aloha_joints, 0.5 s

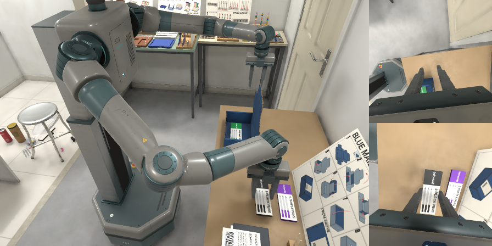R joints 61 37 -68 76 -115 84 -57, 703 -304 830, 5 0 -100, 100 3 5, 52. L joints 72 37 -70 84 -107 98 -47, 685 277 956, 0 4 -100, 100 0 0, 44. Torso joints 772. Base. Camera 540 -838 1590, -16 75 -64, 98 18 -4
[1.251, 0.653, -1.220, 1.475, -1.871, 1.718, -0.816, 0.34, 1.061, 0.641, -1.192, 1.319, -2.008, 1.474, -0.987, 0.41, 0.772, 0.000, 0.000, 0.000]

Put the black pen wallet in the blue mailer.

[1.251, 0.652, -1.220, 1.474, -1.872, 1.716, -0.817, 0.34, 1.030, 0.636, -1.179, 1.691, -2.037, 1.630, -0.641, 0.34, 0.773, 0.000, 0.000, 0.000]
